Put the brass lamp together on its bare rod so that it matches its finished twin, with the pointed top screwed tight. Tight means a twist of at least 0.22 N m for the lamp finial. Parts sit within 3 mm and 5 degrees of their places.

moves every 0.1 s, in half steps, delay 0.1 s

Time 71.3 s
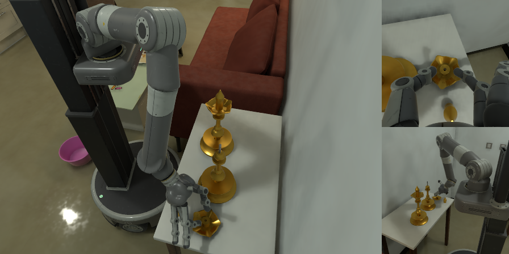C548 R502723342554576465446500416039t500467675i530621660m500530678r470623659e480577396

hold
R505514497
R512528491
R510532491e507530496
R507526496e508530498
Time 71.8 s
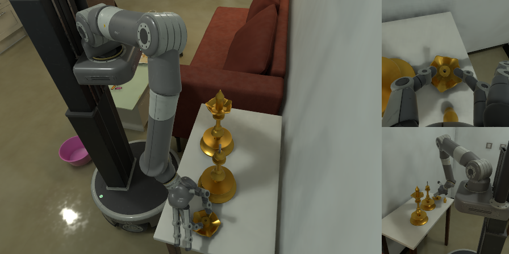C548 R504726341554576465446500416039t500467675i530621660m500530678r470623659e480580396

R504518499e503520497
R502514500t500503500i500504497m500497500r500502498e504514499
R502508500t500511500m500489500
R502504500
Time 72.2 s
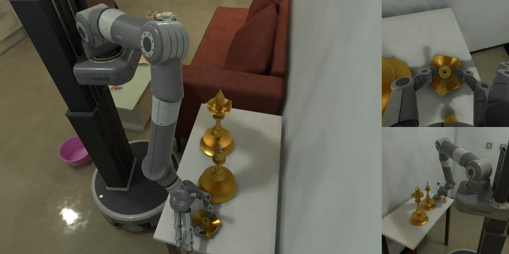C548 R505731340554576465446500416037t500468675i530623659m500529678r470622659e481585395

Rt500502500i500501499m500497499
Rt500506498i500497503m500489496r500500499
Rt500513495i500493506m500479491r500497503
Rt500517493i500493506m500474489r500493505
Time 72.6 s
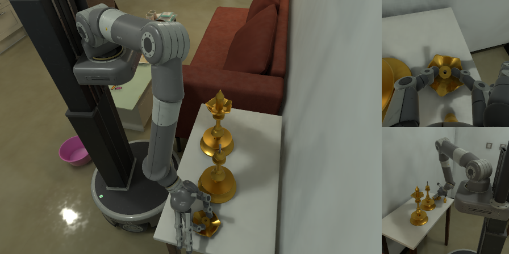C548 R505731340554576465446500416024t500474675i530622660m500522677r470619662e481585395

Ri500492506r500493505
Rt500518493i500492506m500474489r500492506
R498496500t500518494i500492506r500492505
R498482500i500492505r500492505
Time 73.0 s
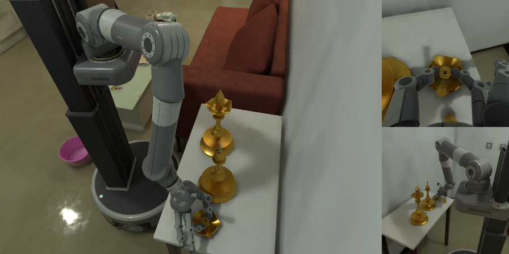C548 R505731340554576465446500416023t500475675i530613666m500521677r470612668e481585395

R500462500i500492505r500495503
R502436502r500494503
R501416506500502500500i500493504r500494503e494426526
R502404508500506498500e494414536
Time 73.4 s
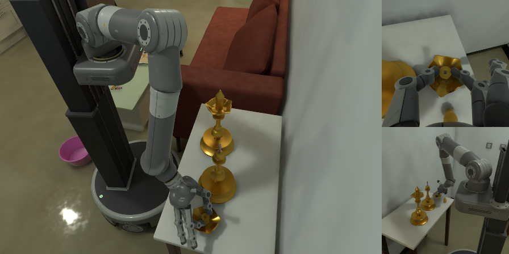C548 R505721340554576465445500416023t500475675i530605672m500522677r470603673e480578397

R504398509500508498500r500495502e487410540
R507394513498508498500i500497501r500495502e482406547
R508394517497510497500e479408554
R509394521499510496500i500497501r500497501e477412561
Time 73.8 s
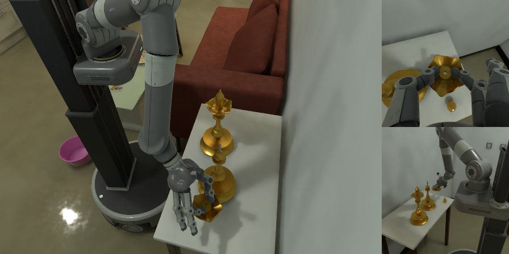C548 R506699343553575460440500420023t500475675i530599675m500522677r470597675e478558406

R511396522500510498500i500496501e470412566
R512398528500512500500e465416572
R514400534500512500500e460420577
R518402541498510498500
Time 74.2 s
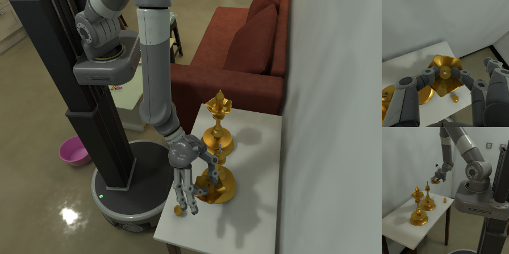C548 R508676348550574455433500425023t500475675i530595676m500522677r470594676e472538421

R519406549498510498500
R522416559500508500500
R526428570502508502500
R527452582502506502500
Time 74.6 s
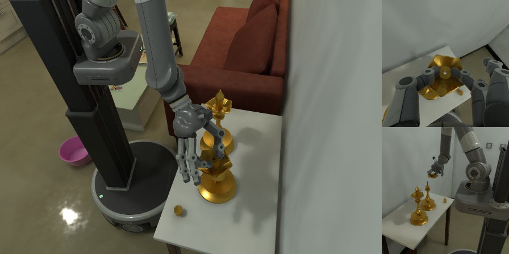C548 R512657360547574451428500430023t500475675i530595676m500522677r470594676e461523439

R526476588503504503500e478478565
R523500573503502503500e495492542
R516518552503502503500e514504526
R509526529e523510511
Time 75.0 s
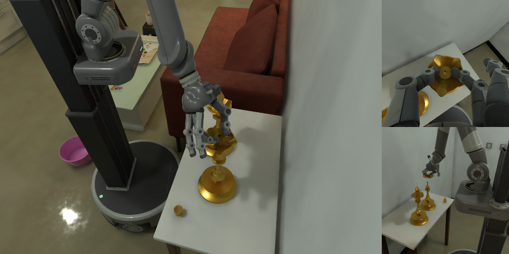C548 R517653377544576452426500433023t500475675i530595676m500522677r470594676e456517453

R505522513e521510501
R501514506502498500500e514508497
R498510502e509506496
Re503502497
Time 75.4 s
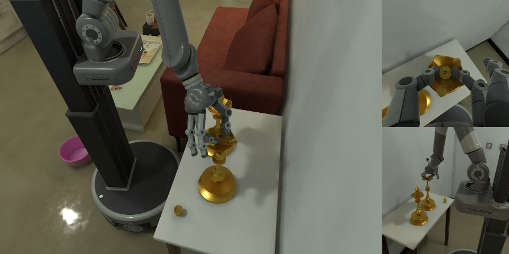C548 R518658380543577453426500433023t500475675i530595676m500522677r470594676e461519454

hold
hold
hold
hold
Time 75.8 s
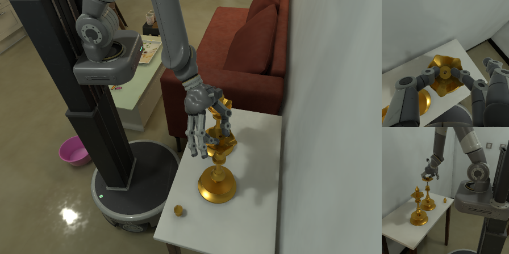C548 R518659380544577453426500432023t500475675i530595676m500522677r470594676e462520454

R500500500
R502504500
R502504500
R500504500
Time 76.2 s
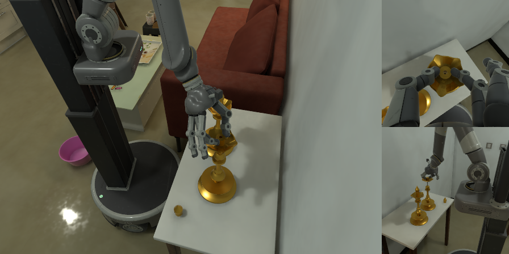C548 R519660380543577453426500432023t500475675i530595676m500522677r470594676e462520454

R498506500
R498508500
R500508502
R500508502
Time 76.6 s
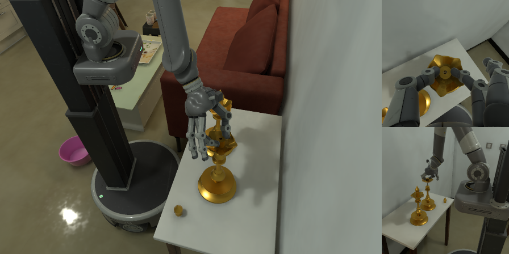C548 R519662380544577453426500432023t500475675i530595676m500522677r470594676e464521453

R498504500
hold
hold
hold
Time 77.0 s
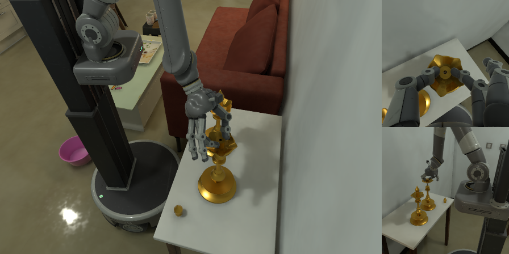C548 R519663380543577453426500432023t500475675i530595676m500522677r470594676e465522452

hold
R500514500
R500530500
R500534500
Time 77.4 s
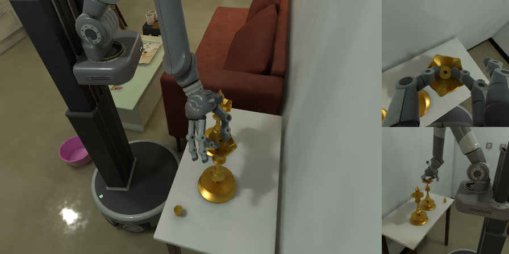C548 R519666380543577453426500432023t500475675i530595676m500522677r470594676e469524451

R498530502
R498522502
R500516500t500513495m500480493
R500508500t500505499m500493498
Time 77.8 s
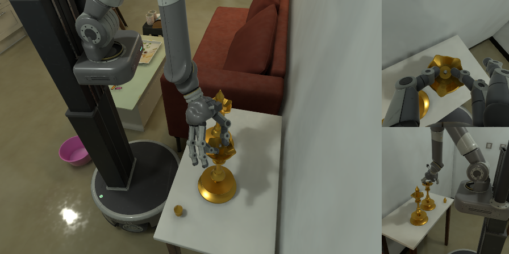C548 R519672380544577453426500432023t500475675i530595676m500522677r470594676e473528450

R498502500t500499500m500501500
Rt500498500m500502500
R500502500t500497500m500503500
Rt500496500m500504500
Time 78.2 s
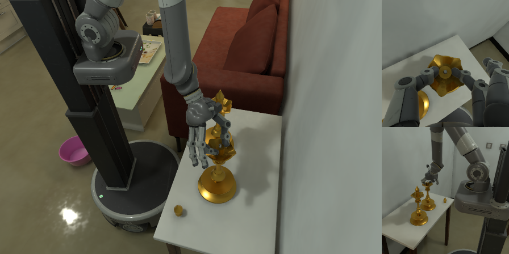C548 R519672380544577453426500432028t500473675i530595676m500524677r470594676e474529449

Rt500494500i500513493m500505500r500514493
Rt500496500i500520489r500520489
Rm500503500r500517490
R498496502t500496500i500517489m500505500r500515489
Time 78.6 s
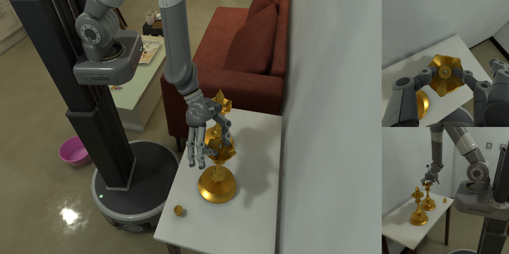C548 R519672380544577453426500432037t500468676i530609668m500529678r470609669e474529449

R492480508t500494500i500512491m500507500r500512491
R482460510500502502500t500494500i500509493
R468438505503506503500r500506496
R459432493506508507500i500502498
